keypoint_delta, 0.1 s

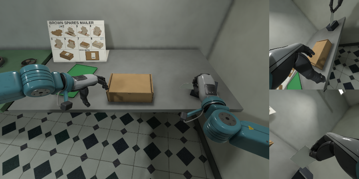R 249 359 393, 13 64 75, 11 -76 64, 0, tips 15 42 123, 21 52 125, 4 52 125. L -155 393 363, 13 98 17, -59 21 -78, 84, tips 15 3 124, 21 -96 125, 4 -96 126. Base. Head 0 45. Camera 1380, 0 70 71, 100 0 0

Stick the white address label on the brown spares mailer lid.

R480500483479500501476500502t502511496i499489495m500495498 L500500500503500504497501497i500500500m500500500 B500500500 E501500
